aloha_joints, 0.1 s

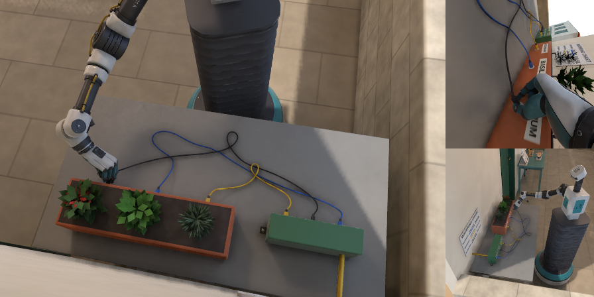R joints 22 45 55 88 -62 -121, 504 -533 859, 56 -20 -80, 33 94 0, 1, tips 16 36 124, 15 60 126, 7 45 63, -10 43 56, -22 42 51. Torso joints 429. Base. Camera 924 -144 2075, -36 2 -93, 16 99 -4
[0.376, 0.789, 0.968, 1.530, -1.076, -2.109, 0.01, 0.016, 0.036, 0.124, 0.015, 0.060, 0.126, 0.007, 0.045, 0.063, -0.010, 0.043, 0.056, -0.022, 0.042, 0.051, 0.429, 0.000, 0.000, 0.000]

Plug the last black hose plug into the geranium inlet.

[0.328, 0.805, 1.023, 1.550, -1.055, -2.084, 0.00, 0.015, 0.045, 0.121, 0.017, 0.048, 0.122, 0.007, 0.045, 0.063, -0.010, 0.043, 0.056, -0.022, 0.041, 0.052, 0.429, 0.000, 0.000, 0.000]
